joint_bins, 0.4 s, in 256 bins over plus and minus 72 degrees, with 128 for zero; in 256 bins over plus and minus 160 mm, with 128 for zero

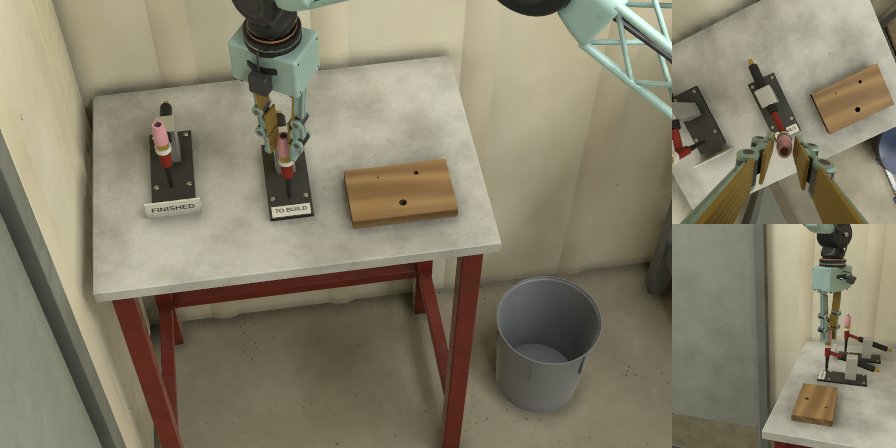R joints -50 60 65 0 55 -96, 666 767 177, 0 0 -100, -55 -83 0, 33. Torso joints 294. Camera -609 799 1593, 61 -5 -79, -13 -99 -3

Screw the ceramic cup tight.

128 128 128 128 128 66 48 128
